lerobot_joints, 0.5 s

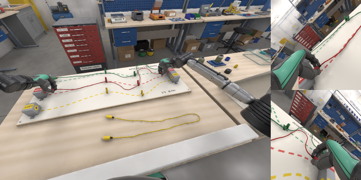R joints 64 37 -60 74 50 -47 19, 678 -178 52, 17 5 -98, 94 29 18, 8, tips 15 33 124, 24 54 125, 6 57 126, -10 43 56, -22 42 51. L joints 62 88 -75 100 56 -32 37, 518 476 53, 16 6 -98, -98 -10 -17, 8, tips 16 -33 125, 24 -55 125, 7 -57 124, -10 -42 56, -22 -42 51. Torso joints 296. Base. Head 0 42. Camera 115 0 472, 69 0 -73, 0 -100 0
{"right_j1.pos": 63.7, "right_j2.pos": 36.7, "right_j3.pos": -60.2, "right_j4.pos": 74.1, "right_j5.pos": 50.2, "right_j6.pos": -47.0, "right_j7.pos": 18.8, "right_grip.pos": 8, "right_thumb_x.pos": 15.0, "right_thumb_y.pos": 33.1, "right_thumb_z.pos": 124.4, "right_index_x.pos": 23.9, "right_index_y.pos": 54.4, "right_index_z.pos": 125.2, "right_middle_x.pos": 5.6, "right_middle_y.pos": 57.2, "right_middle_z.pos": 125.7, "right_ring_x.pos": -9.7, "right_ring_y.pos": 43.4, "right_ring_z.pos": 55.6, "right_little_x.pos": -22.0, "right_little_y.pos": 41.9, "right_little_z.pos": 50.5, "left_j1.pos": 62.3, "left_j2.pos": 87.7, "left_j3.pos": -74.9, "left_j4.pos": 100.4, "left_j5.pos": 55.8, "left_j6.pos": -32.5, "left_j7.pos": 37.5, "left_grip.pos": 8, "left_thumb_x.pos": 15.9, "left_thumb_y.pos": -32.9, "left_thumb_z.pos": 124.8, "left_index_x.pos": 23.7, "left_index_y.pos": -55.2, "left_index_z.pos": 124.8, "left_middle_x.pos": 7.0, "left_middle_y.pos": -56.8, "left_middle_z.pos": 123.8, "left_ring_x.pos": -10.4, "left_ring_y.pos": -42.4, "left_ring_z.pos": 56.1, "left_little_x.pos": -21.9, "left_little_y.pos": -41.5, "left_little_z.pos": 51.2, "t1.pos": 296.0, "forward.pos": 0.0, "left.pos": 0.0, "turn_left.pos": 0.0, "pan.pos": 0.0, "tilt.pos": 42.3}

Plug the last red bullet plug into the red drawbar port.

{"right_j1.pos": 63.9, "right_j2.pos": 37.4, "right_j3.pos": -59.6, "right_j4.pos": 72.2, "right_j5.pos": 53.7, "right_j6.pos": -45.9, "right_j7.pos": 14.0, "right_grip.pos": 0, "right_thumb_x.pos": 17.7, "right_thumb_y.pos": 57.7, "right_thumb_z.pos": 114.8, "right_index_x.pos": 21.4, "right_index_y.pos": 43.9, "right_index_z.pos": 120.8, "right_middle_x.pos": 5.4, "right_middle_y.pos": 45.5, "right_middle_z.pos": 120.4, "right_ring_x.pos": -9.9, "right_ring_y.pos": 42.7, "right_ring_z.pos": 55.9, "right_little_x.pos": -21.5, "right_little_y.pos": 41.5, "right_little_z.pos": 50.9, "left_j1.pos": 62.0, "left_j2.pos": 88.7, "left_j3.pos": -74.9, "left_j4.pos": 99.2, "left_j5.pos": 58.3, "left_j6.pos": -31.2, "left_j7.pos": 35.7, "left_grip.pos": 0, "left_thumb_x.pos": 18.4, "left_thumb_y.pos": -56.9, "left_thumb_z.pos": 115.8, "left_index_x.pos": 21.5, "left_index_y.pos": -45.2, "left_index_z.pos": 121.2, "left_middle_x.pos": 5.6, "left_middle_y.pos": -44.8, "left_middle_z.pos": 117.6, "left_ring_x.pos": -10.1, "left_ring_y.pos": -42.4, "left_ring_z.pos": 56.0, "left_little_x.pos": -21.3, "left_little_y.pos": -41.1, "left_little_z.pos": 52.0, "t1.pos": 296.0, "forward.pos": 0.1, "left.pos": 0.0, "turn_left.pos": 0.0, "pan.pos": 0.0, "tilt.pos": 42.3}
